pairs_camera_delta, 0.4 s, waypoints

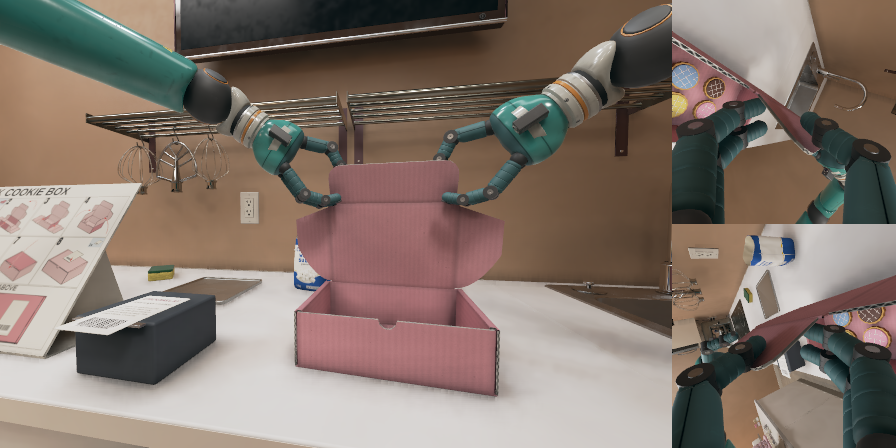R 168 -64 378, -69 51 51, 44 86 -27, 32, tips 0 -25 146, 12 25 147, -12 23 147. L 2 -65 422, 82 52 25, 46 -85 26, 31, tips 0 24 145, 12 -24 147, -12 -23 146. Base. Head 9 2. Camera 1108, 0 -100 -3

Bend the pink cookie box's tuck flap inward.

R: position x=-5 y=+13 z=-28 rotation rx=+11.2 ry=-8.4 rz=-8.3 grip=-16 thumb thumb_x=+0 thumb_y=+10 thumb_z=-3 index index_x=+0 index_y=-9 index_z=-3 middle middle_x=+0 middle_y=-8 middle_z=-2 | L: position x=-6 y=+9 z=-29 rotation rx=+14.8 ry=+9.1 rz=+4.4 grip=-12 thumb thumb_x=+0 thumb_y=-8 thumb_z=-2 index index_x=+0 index_y=+7 index_z=-2 middle middle_x=+0 middle_y=+5 middle_z=-1 | base forward=+0 left=+0 turn_left=+0.0 | head pan=-0.1 tilt=+0.0
